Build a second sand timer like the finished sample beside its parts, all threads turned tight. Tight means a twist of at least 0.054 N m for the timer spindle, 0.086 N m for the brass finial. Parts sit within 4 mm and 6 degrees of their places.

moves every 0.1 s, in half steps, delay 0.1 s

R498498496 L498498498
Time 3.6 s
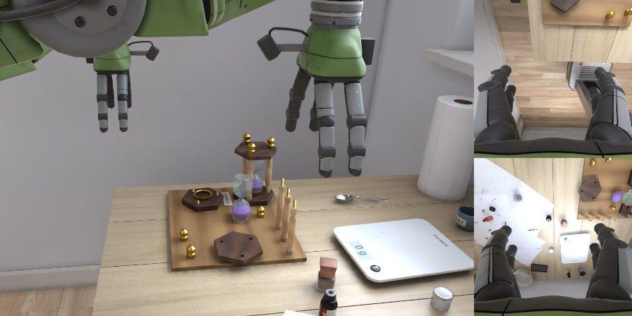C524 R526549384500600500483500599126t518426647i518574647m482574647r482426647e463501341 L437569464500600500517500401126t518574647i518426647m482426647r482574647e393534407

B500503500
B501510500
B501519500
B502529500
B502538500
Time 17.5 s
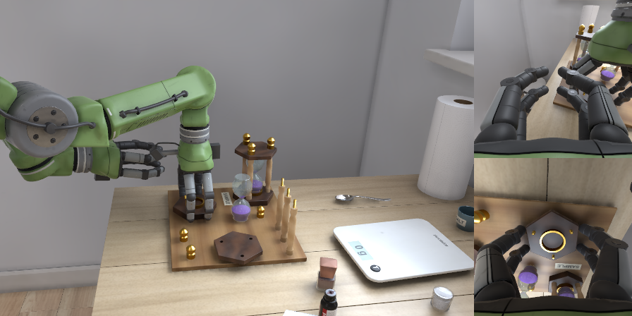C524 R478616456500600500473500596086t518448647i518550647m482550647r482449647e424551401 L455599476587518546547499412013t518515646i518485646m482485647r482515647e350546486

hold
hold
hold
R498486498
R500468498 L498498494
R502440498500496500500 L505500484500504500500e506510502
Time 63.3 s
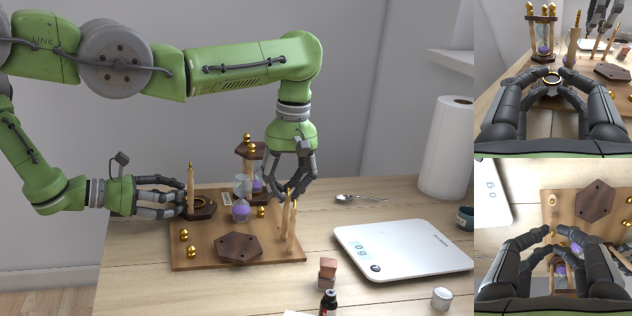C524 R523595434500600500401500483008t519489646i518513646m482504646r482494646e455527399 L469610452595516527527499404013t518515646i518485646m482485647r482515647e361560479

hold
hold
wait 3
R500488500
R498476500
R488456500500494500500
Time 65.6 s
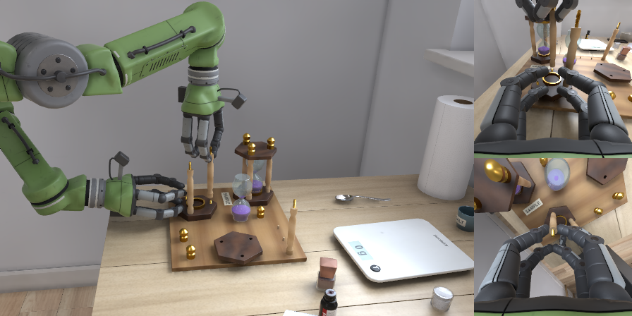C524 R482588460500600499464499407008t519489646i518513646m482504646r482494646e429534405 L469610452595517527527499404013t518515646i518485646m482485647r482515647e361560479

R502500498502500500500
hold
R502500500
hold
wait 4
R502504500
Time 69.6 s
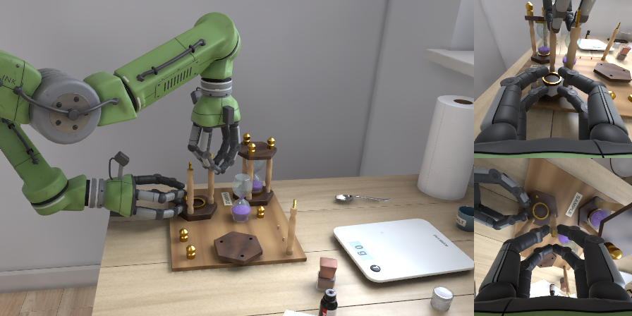C524 R489591454501600500585500553008t518489646i518513646m482504646r482494646e433546404 L469610452595517527527499404013t518515646i518485646m482485647r482515647e361560479

R498500498t500499500i500501500m500501500r500499500
R502502502500486500500t500498500m500501500r500499500 Lr500500501
R506502504500458500500t500498499i500501499m500502499r500498499
R508500506500428500500t500498500i500502500m500502500r500498500
R512498510500406500500t500494500i500505500m500507500r500493500
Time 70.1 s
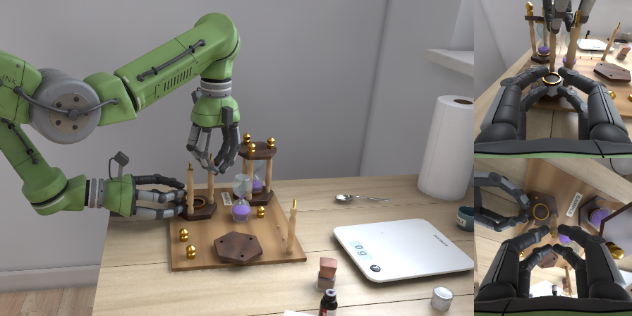C524 R489591454500600500574500567013t518487646i518516646m482507646r482491646e433546404 L469610452595517527527499404013t518515646i518485646m482485647r482515647e361560479

R510500514500398500500t500496500i500506500m500510500r500492500 Lr500501500
R508500514500394500500t500497500i500504500m500509500r500493500e506476510 Le500504500
R505498516500394500500i500501500
R501500516500394500500i500498500
R498500514500394500500
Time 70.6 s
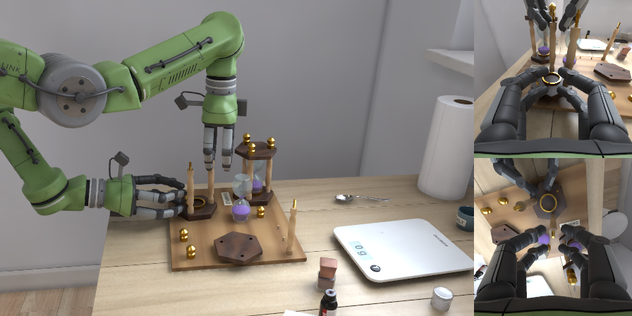C524 R491591458500600500496500600022t518482646i518520646m482517646r482483646e435541407 L469610452595516527527499404013t518515646i518485646m482485647r482515647e361560480

R496500514502394500500m500501500 Lr500501500
R492500512502394500500
R488500510500394500500
R488500508500394500500
R486500506500394500500
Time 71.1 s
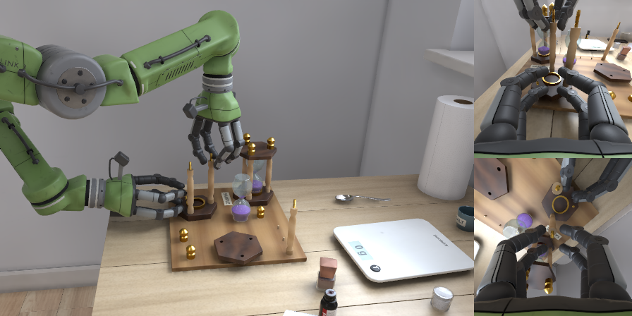C524 R488591461500600500414500551020t518482646i518518646m482518646r482483646e434538408 L469610452595516527527499404013t518515646i518485646m482485647r482515647e361560480

R484500503500394500500
R484500501500396500500 Lm500498500
R486500496500396500500
R488500492500394500500
R488500490500394500500 Lm500498501
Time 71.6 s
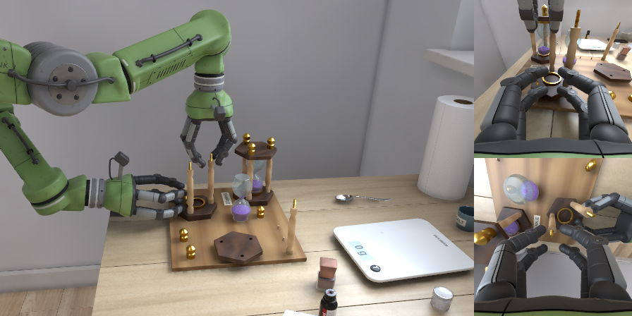C524 R484591462500600500410500457020t518482646i518518646m482518646r482483646e431537407 L469610452595516527527499404013t518515646i518485646m482485646r482515646e361560479

R490500488500398500500t500501500i500498500m500498500r500502500
R492500490500418500500t500504500i500496500m500496500r500504500
R496500492500442500500i500496500m500496500
R500500496500470502500t500504500i500496500m500495500r500504500e498486496 Le500504500
Rt500504500i500496500m500495500r500504500
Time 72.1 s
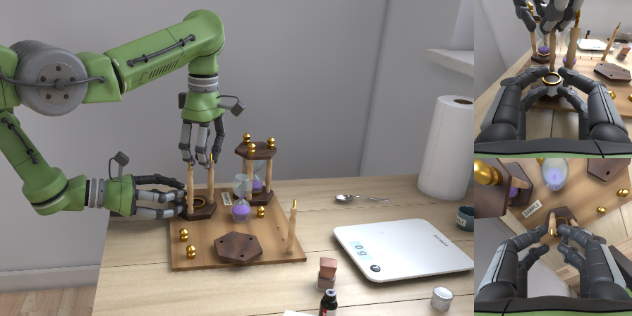C524 R482591459500600500463500407013t518486646i518515646m482514646r482486646e429535405 L469610452595516527527499404013t518515646i518485646m482485646r482515646e361560480

R502500500500500500500i500496500m500495500r500504500
Rt500499500i500500501m500495500r500504500
Rm500495500r500504500
Ri500500499m500495500r500504500
Ri500500499m500496500r500504500 Lm500499501
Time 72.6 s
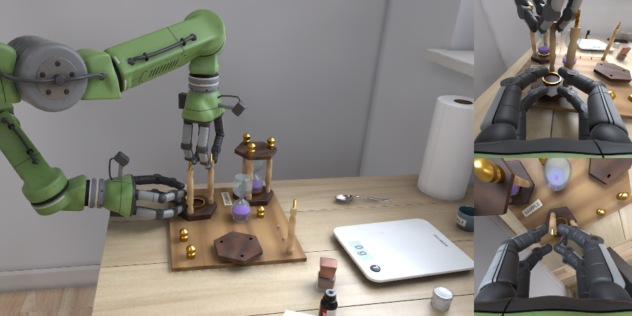C524 R482591459500600500463500407012t518486646i518514647m482508647r482491646e429535405 L469610452595516527527499404013t518515646i518485646m482485646r482515646e361560480

Rt500501499i500495498m500498499r500502499
Rt500506498i500489496m500492496r500508496
Rt500510496i500483493m500486492r500514493
R500500500500504500500t500511496i500483493m500484492r500515493
R502500502500524500500
R504500506500548500500r500514493
R508500510500580500500 Lm500499501
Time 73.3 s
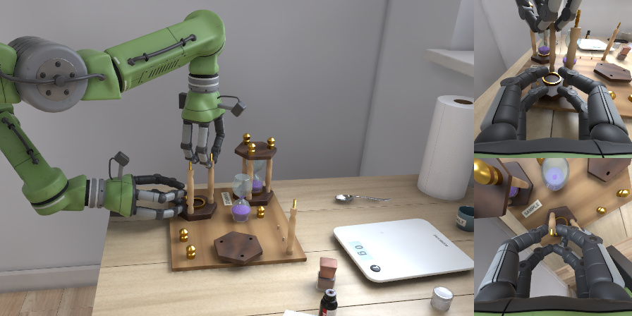C524 R482591460500600500452500412008t518487646i518511646m482505646r482494646e429535405 L469610452595517527527499404013t518515646i518485646m482485647r482515647e361560480

R512500512500604500500
R516500509500614500500
R518500505500616500500
R520500501500616500500
R520500497500616500500 Lm500498501
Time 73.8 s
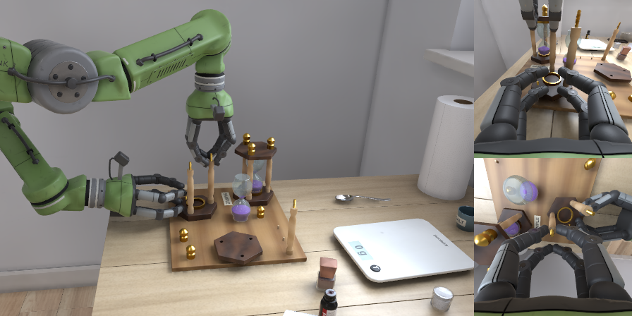C524 R485591462500600500402500480008t518487646i518511646m482505646r482494646e432536408 L469610453595517527527499404013t518515646i518485646m482485647r482515647e361560480

R518500493500614500500
R516500489500616500500
R514500488500616500500
R511500484500616500500
R507500482500616500500
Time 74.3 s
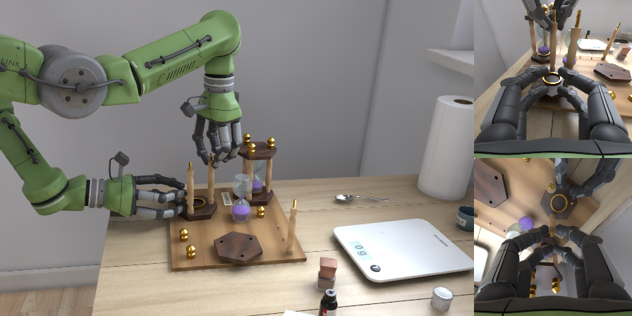C524 R490591461500600500436500577008t518487646i518511646m482505646r482494646e435539408 L469610452595517527527499404013t518515646i518485646m482485647r482515647e361560480

R503500482500616500500 Lr500500501
R499500482500616500500
R495500482500616500500
R491500482500616500500
R487500484500612500500 Lm500498501
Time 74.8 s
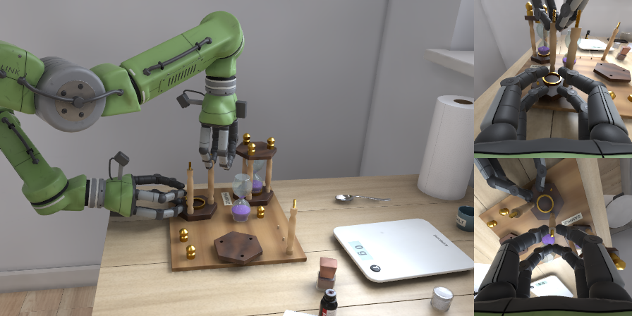C524 R491591456500600500538500593008t518488646i518511646m482505646r482494646e434543405 L469610452595517527527499404013t518515646i518485646m482485647r482515647e361560480

R488502490500590502500
R490502494500566502500t500507497i500487495m500489495r500511495
R494500496500538500500t500502499i500496498m500496498r500504498 Lr500500499
R496500498500516500500t500499500i500501500m500501500r500499500
Rt500498500m500501500r500499500
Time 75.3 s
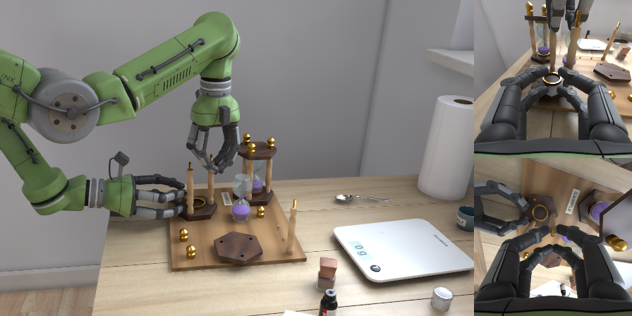C524 R488591453501600500591499542009t518488646i518513647m482506646r482493646e432546403 L469610452595517527527499404013t518515646i518485646m482485647r482515647e361560480

Rt500498500i500501500m500502500r500498500
Rt500497500i500501500m500502500r500498500
R500502500500500500500t500495500i500504499m500506500r500494500
Rt500497500i500504499m500510500r500492500
R502500500r500492500 Lr500500501
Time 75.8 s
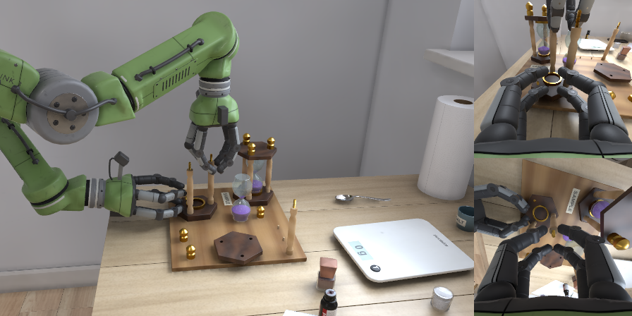C524 R488591453500600500591500541016t518484646i518516647m482509646r482490646e432546403 L469610452595517527527499404013t518515646i518485646m482485647r482515646e361560480

Ri500501500 Lm500497501
Rt500500501r500497501
hold
R500500500500494500500
R504500502500476500500
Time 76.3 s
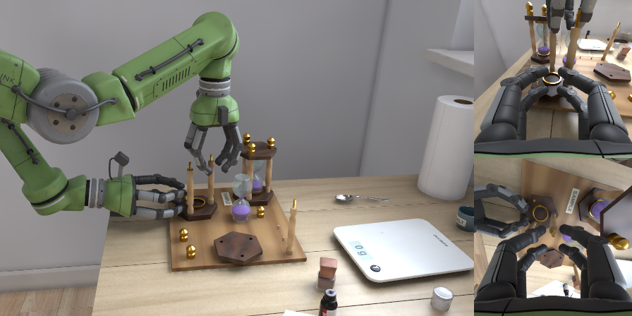C524 R488591454500600500591500541020t518482647i518518646m482517646r482482647e432546404 L469610452595516527527499404013t518515646i518485646m482485647r482515647e361560480

R506500504500452500500
R510500508500424500500 Lm500498500
R510500510500404500500
R510500512500396500500 Lr500501500
R506500514500394500500
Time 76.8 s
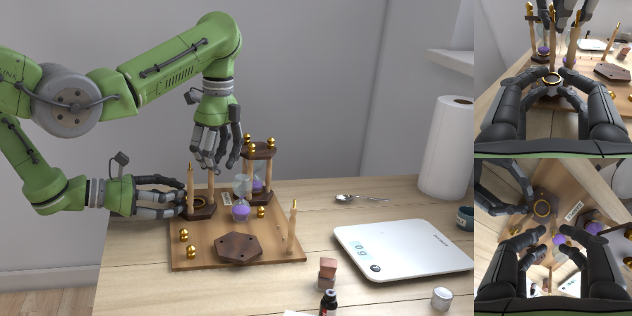C524 R490591455500600500557500582020t518482647i518518646m482517646r482482647e434544405 L469610452595516527527499404013t518515646i518485646m482485646r482515647e361560480

R505500516500394500500
R501500516500394500500
R497500516500394500500 Lm500498501
R494502514500396500500
R492500512500394500500
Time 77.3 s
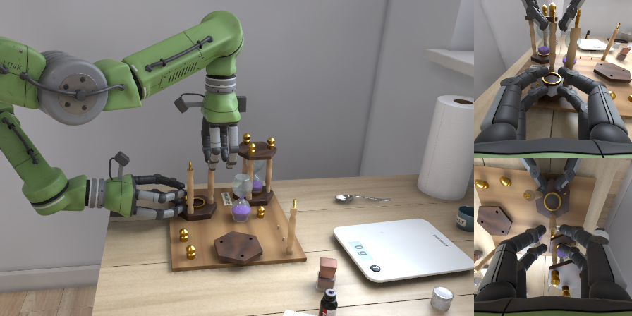C524 R490591459500600500463500593020t518482647i518518646m482517646r482482647e435540408 L469610452595517527527499404013t518515646i518485646m482485646r482515647e361560480

R488500510500394500500
R486500508500394500500
R486500504500394500500
R486500500500394500500 Lm500499501
R484500499500394500500
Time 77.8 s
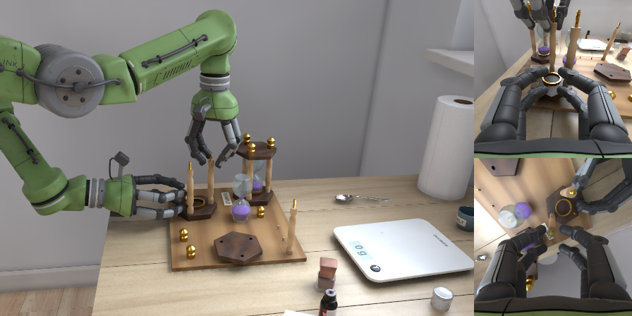C524 R487591462500600500402500520020t518482647i518518646m482517646r482482647e433538408 L469610452595517527527499404013t518515646i518485646m482485646r482515647e361560480

R484500497500394500500
R486500492500396500500 Lr500501500
R488500490500396500500 Lm500499501
R490502488500402502500t500505500i500497501m500497501r500505500
R494502490500422502500t500506500i500496501m500496501r500506500
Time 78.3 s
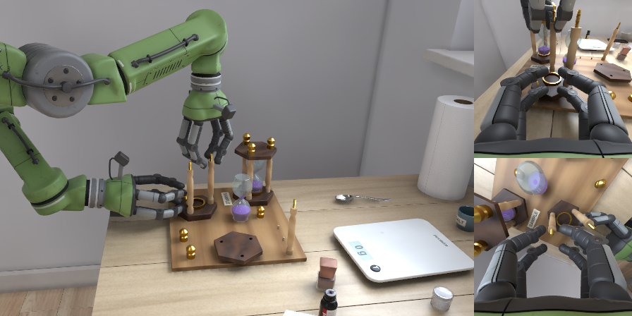C524 R483591461500600500429500430020t518482647i518518646m482517646r482482647e430537406 L469610452595517527527499404013t518515646i518485646m482485646r482515646e361560480

R498502492500448500500t500506500i500495500m500495500r500506500
R500500496500474500500t500506500i500494500m500494500r500506500
Rt500501500i500494500m500494500r500506500 Lm500498501
Ri500499500m500494500r500506500
Rm500494500r500506500
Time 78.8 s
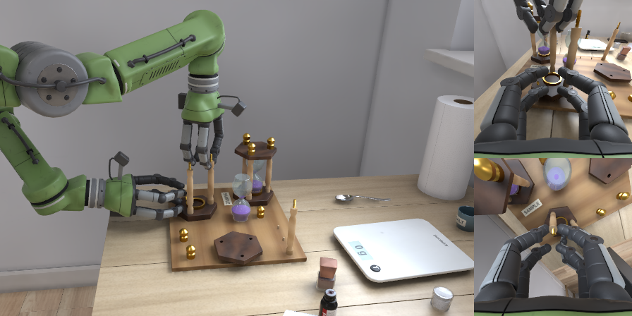C524 R482591459500600500464500407010t518488648i518514648m482511647r482490647e429537405 L469610452595517527527499404013t518515646i518485646m482485646r482515646e361560480

Rt500506498i500493497m500496498r500504498
Rt500510496i500486495m500491495r500509495
Rt500514494i500481492m500486492r500514492 Lm500498502
Rt500514494i500480491m500485492r500515492
Rm500486493 Lm500497502r500500501
R502500500500502500500i500481492r500514493
R502500502500522500500
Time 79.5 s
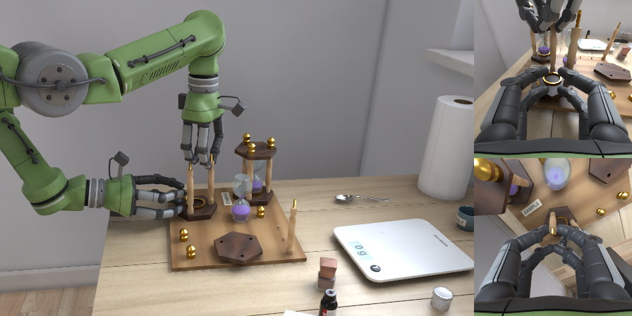C524 R482591459500600500463500407007t518489647i518512647m482506645r482495646e429537405 L469610452595517527527499404013t518515646i518485646m482486647r482516647e361560480

R504500506500546500500 Lm500497501r500499500
R508500510500576500500t501512495i500484493m500489494r500511494e506490508 Le498504500
R512500512500602500500t501511495i500486494m500490495r500510495
R516500509500614500500t500509496i500487495m500492496r500508496 Lm500497500
R520500507500616500500t500511495i500486494m500490495r500510495
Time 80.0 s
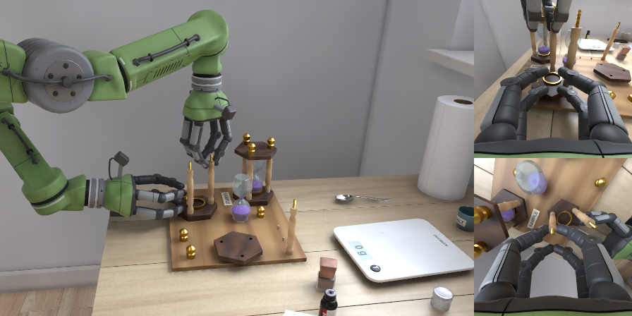C524 R484591462500600500415500447007t518489647i518512647m482506645r482495645e430536407 L469610452595517527527499404013t518515646i518485646m482485647r482515647e360561480

R520500501500616500500t500512495i500484493m500488495r500512495
R520500497500616500500t500513495i500482492m500487494r500513494 Lm500497501
R520500493500616500500t500513494i500481491m500486493r500514493
R518500489500616500500
R516500485500616500500
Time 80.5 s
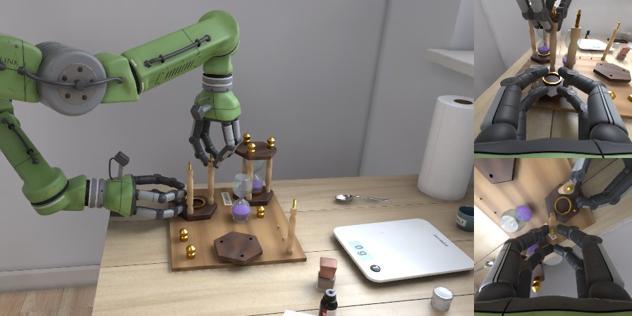C524 R489591462500600500413500550007t518489647i518512647m482506645r482495646e434537409 L469610452595517526527499404013t518515646i518485646m482485646r482515647e360561480

R511500484500616500500 Lr500500499
R507500482500616500500
R503500480500616500500
R499500480500616500500 Lr500501500
R495500480498616500500
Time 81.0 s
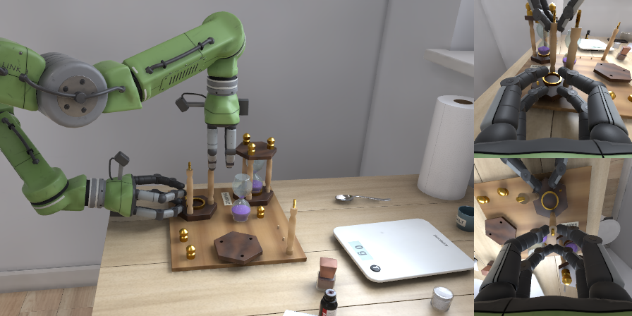C524 R491591457500600500514500599007t518489647i518512647m482506645r482495646e435542406 L469610452595517527527499404013t518515646i518485646m482485646r482515646e360561480

R491500482500616500500
R487500484500614500500
R488500488500594502500 Lr500500501
R490500494500570502500t501511496i500485494m500489495r500511495
R494500496500542500500t500504498i500494498m500496498r500504498
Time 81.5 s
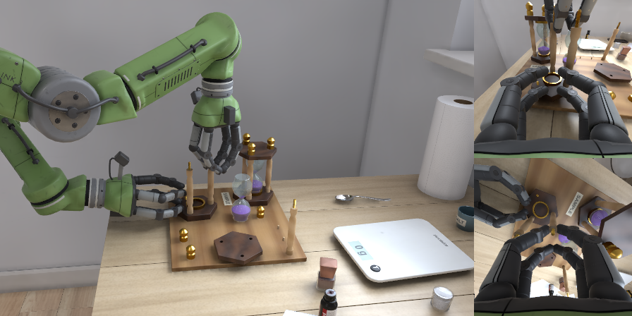C524 R489591453500600500584500554007t518489647i518512647m482506645r482495646e433545404 L469610452595517527527499404013t518515646i518485646m482485646r482515646e360561480

Rt500499500i500501500m500501500r500499500
R502500502500486500500t500499500m500501500r500499500
R506500504500462500500t500498500i500501500m500502500r500498500 Lr500501500
R508500506500432500500t500498500i500501500m500502500r500498500
R510500510500408500500t500495500i500504500m500506500r500494500
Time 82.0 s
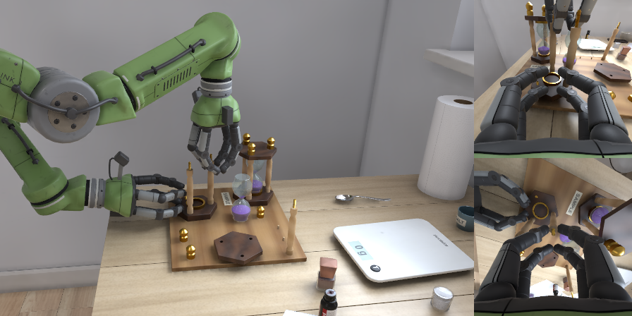C524 R489591454500600500575500566013t518487647i518515648m482509646r482492646e433545404 L469610452595517527527499404013t518515646i518485646m482485646r482515646e360561480

R510500514500396500500i500506499m500508501r500491501 Lr500501501
R509500516500394500500m500508501r500492501
R504500514500394500500t500499499i500501499r500494500
R501500516500394500500i500499500r500497500
R499500516500394500500i500498500 Lr500502500
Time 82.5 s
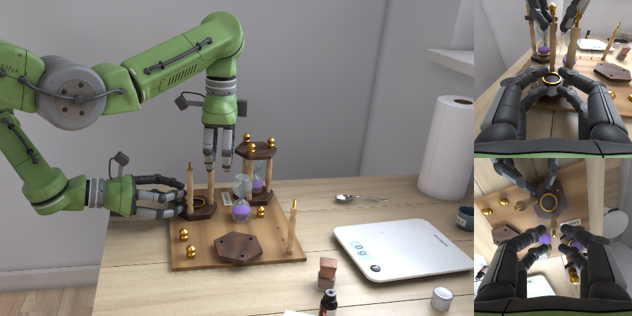C524 R491591457500600500498500600021t518482647i518520647m482517647r482483646e435542406 L469610452595517527527499404013t518515646i518485646m482485647r482515647e360561480

R496500514500396500500
R492500512500396500500
R490502510500394500500 Lm500498502
R486500508500394500500
R486500506500394500500
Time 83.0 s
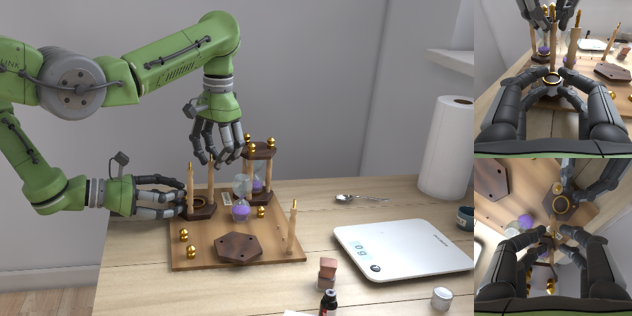C524 R489591461500600500415500553020t518482646i518518647m482518647r482483646e434539408 L469610453595517527527499404013t518515646i518485646m482485647r482515646e360561480

R486500502500394500500
R486500500500394500500 Lm500497501r500501501
R484502497500394500500
R486502494500394500500
R488500492500394500500
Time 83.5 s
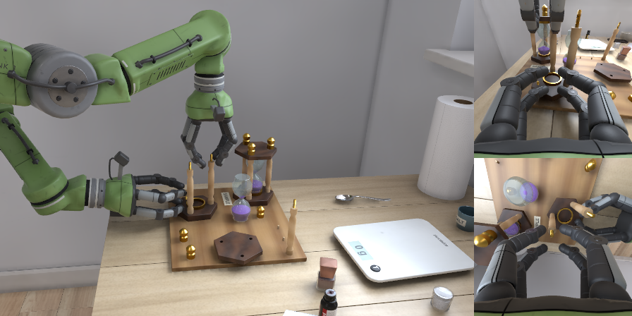C524 R484591461500600500409500459020t518482646i518518647m482518647r482483646e431538407 L469610452595516527527499404013t518515646i518485646m482485647r482515647e360561480

R490500490500398500500t501502500i500498500m500497500r500502500
R492500488500416502500t501504500i500495500m500495500r500505500
R496500490500440502500t500504500i500495500m500495500
R500500496500468500500t500504500i500495500m500495500r500505500 Lr500501500
R500502498500488500500t500499500i500495500m500494500r500505500 Lm500496501r500501500
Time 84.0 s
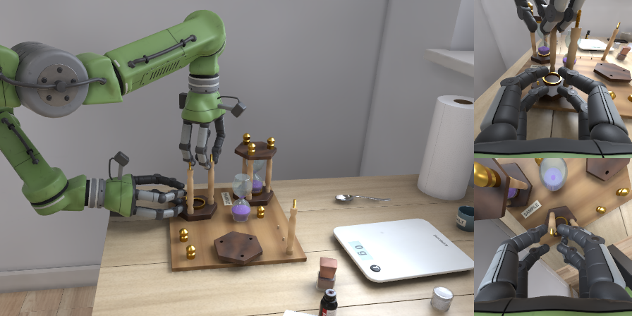C524 R482591459500600500461500408012t519485646i518514647m482513647r482487647e429537405 L469610452595516527527499404013t518515646i518485646m482485647r482515647e360561480

Ri500495500r500505500 Lr500500499
Ri500500499m500494500r500505500 Lr500500499
R502500500m500495500r500505500 Lr500500501
Rt500502500i500496499m500497499r500502499 Lr500500501
Rt500506498i500488497m500492496r500508496
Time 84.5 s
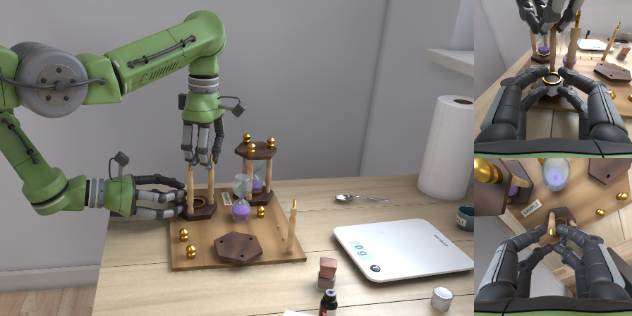C524 R482591459500600500464500407012t519484647i518512646m482507647r482493647e429537405 L469610452595516527527499404013t518515646i518485646m482485647r482515647e361561480

Rt500510496i500482493m500486492r500513493
R500500500500502500500t500512495i500482492m500485492r500515492
R502500504500522500500m500485492 Lm500497501r500501500
R504500508500546500500r500515493
R508500510500576500500i500483492
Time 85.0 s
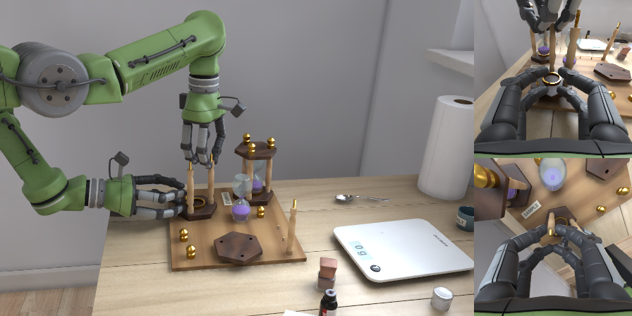C524 R482591460500600500448500414008t519486646i518509647m482505646r482494645e429537405 L469610452595516527527499404013t518515646i518485646m482485647r482515647e361561480

R510500512500602500500
R514500512500614500500
R518500509500616500500
R520500503500616500500 Lm500498500
R520500499500616500500
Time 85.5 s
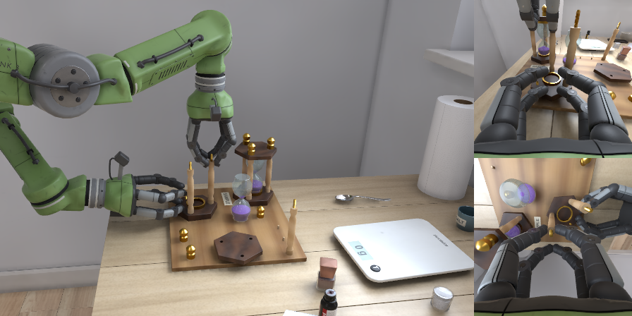C524 R486591462500600500401500488008t519486646i518510647m482505646r482494646e432538408 L469610453595516527527499404013t518515646i518485646m482484647r482515647e361561480

R520500495500616498500
R520500491500616498500
R518500487500616500500 Lm500498501
R514500486500616500500 Lr500502500
R511500484500616500500
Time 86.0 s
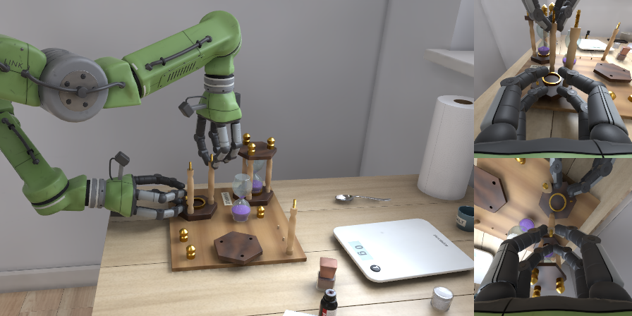C524 R490591461500600500443500582008t519486646i518510647m482505646r482494646e435540408 L469610452595516526527499404013t518515646i518485646m482484646r482515647e361561480

R507500482500616500500 Lm500499501
R503500480500616500500
R499500480500616500500
R493500482500616500500
R489500484500612500500 Lm500498501
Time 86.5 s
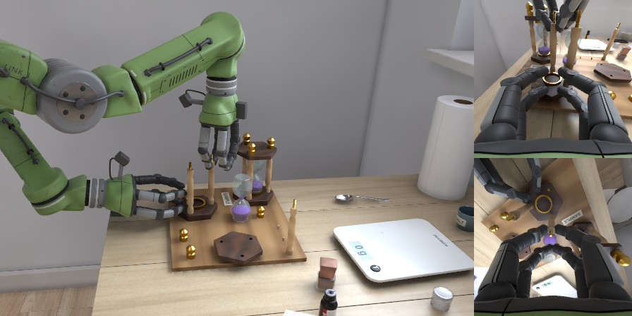C524 R491591456500600500545500589008t519486646i518509647m482505646r482494646e435543406 L469610453595516527527499404013t518515646i518485646m482485647r482515646e360561480

R490500488500594500500
R492500492500570502500t500509496i500486493m500488494r500512494
R494500496500540502500t500503499i500494498m500495498r500505498 Lr500501501
R498500498500516500500t500499500i500501500m500501500r500499500
R502500500500488500500t500499500i500501500m500501500r500499500
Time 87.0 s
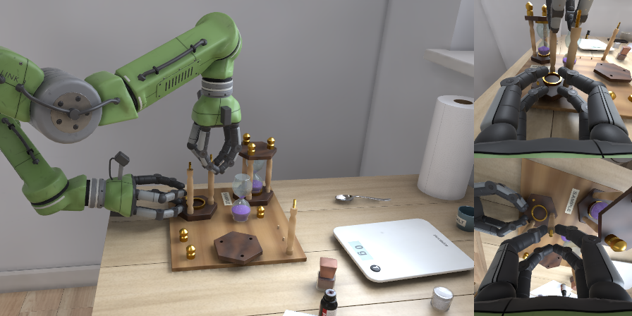C524 R489591454500600500590500543009t518485646i518510647m482505646r482493646e433546404 L469610452595516527527499404013t518515646i518485646m482485647r482515646e360561480

R504500502500462500500t500498500i500502500m500502500r500498500
R508500506500432500500t500498500i500502500m500502500r500498500
R510502510500408500500t500495500i500505500m500506500r500494500
R510502512500396500500t500497500i500506499m500510500r500492500
R506500514500394500500t500499500r500492500
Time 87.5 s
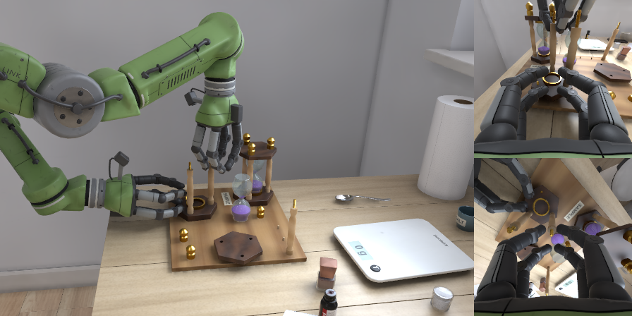C524 R491591455500600500554500584018t518481647i518515647m482510646r482489646e434544405 L469610452595516527527499404013t518515646i518485646m482485647r482515647e360561480

R505498516500394500500t500502500r500495501
R503500516500394500500 Lr500500501
R499500516500394500500 Lm500497501
R494502514500394500500
R490500512500394500500 Lr500501500
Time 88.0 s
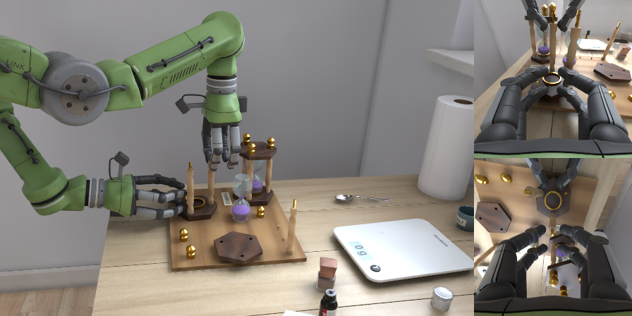C524 R491591460500600500459500591020t518482647i518518646m482517646r482482647e435541408 L469610452595517527527499404013t518515646i518485646m482485647r482515647e360561480

R488500510500394500500 Lr500501500
R488500508500394500500
R486500506500394500500 Lr500501500
R484500503500396502500
R484500501500396502500
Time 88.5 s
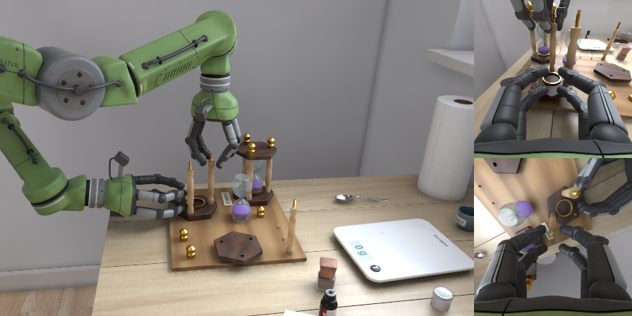C524 R487591462500600500401500516020t518482647i518518646m482517646r482482647e434539409 L469610452595516527527499404013t518515646i518485646m482485647r482515647e360561480

R484502497500394500500
R486500492500394500500
R488500490500394500500
R490500488500396500500t500502500i500499501m500499501r500503500
R492502488500416500500t500505500i500496501m500496501r500506500
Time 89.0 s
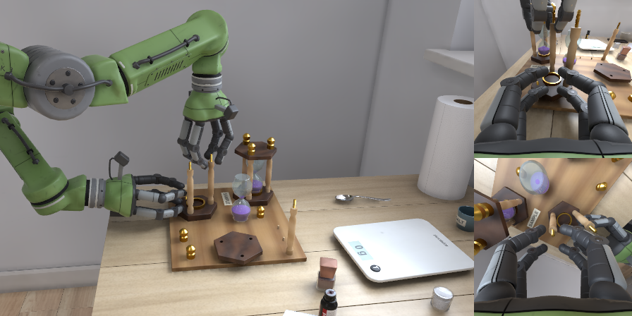C524 R483591461500600500432500427020t518482647i518518646m482517646r482482647e430538407 L469610452595516527527499404013t518515646i518485646m482485647r482515647e360561480

R496500492500440500500i500496500m500495500
R500500496500468502500t500505500i500494500m500494500r500506500 Lr500500499
Rt500505500i500494500m500494500r500506500
R500502498500498500500t500503500m500494500r500506500
R500502498t500499500i500500499m500494500r500506500
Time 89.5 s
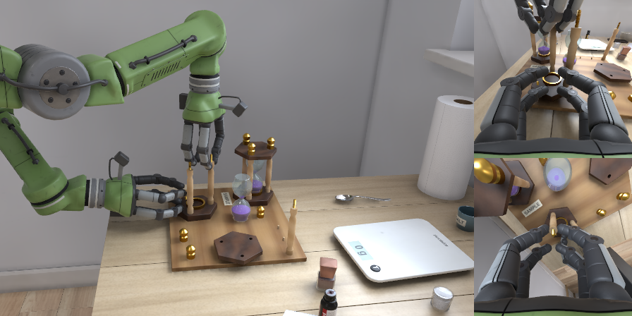C524 R482591459500600500463500407010t518488647i518514648m482511647r482491647e429538405 L469610452595517527527499404013t518515646i518485646m482485646r482515646e361561480

Rt500502499i500496498m500498499r500502499
Rt500507497i500490496m500493496r500506496 Lr500500501
Rt500512495i500484494m500488493r500512493
Rt500514494i500481492m500485492r500516492
Rr500515493
hold
R502500502500512500500t500519491i500474487m500478488r500522488
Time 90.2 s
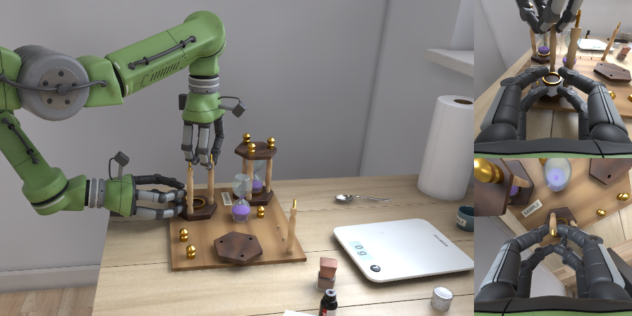C524 R482591459500600500464500407007t518489647i518512647m482506645r482495645e429538405 L469610452595517527527499404013t518515646i518485646m482485646r482515647e360561480

R502500504500534500500t500524487i500467481m500471482r500529481
R506500506500560500500i500466480m500471481 Lm500498501
R510500510500586500500m500471481r500529481
R512498510500604500500
R514498508500610500500
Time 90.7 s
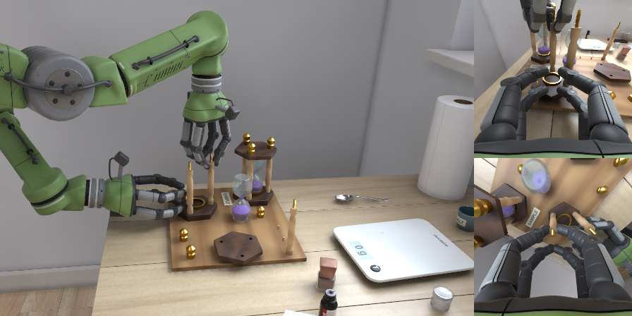C524 R484591461500600500422500437006t518490646i518512646m482505645r482496645e430539406 L469610452595517527527499404013t518515646i518485646m482485647r482515647e360561480

R518500503500610500500
R518500501500610500500
R518498497500610500500 Lr500501500
R516498493500610500500
R516500489500612500500
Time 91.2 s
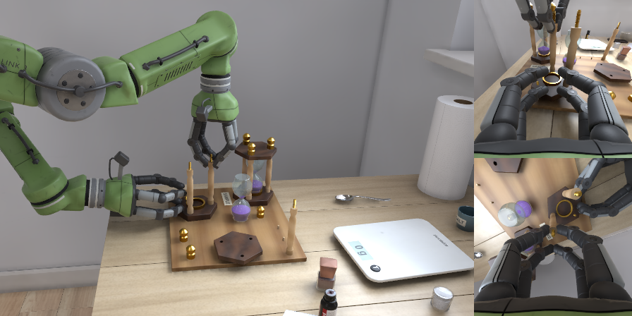C524 R488591462500600500406500534006t518490646i518512646m482505645r482496645e434539409 L469610452595517527527499404013t518515646i518485646m482485647r482515646e360561480

R514500488500610500500
R510498486500610500500 Lr500501501
R507500484500610500500
R503500482500610500500
R499500482500608500500
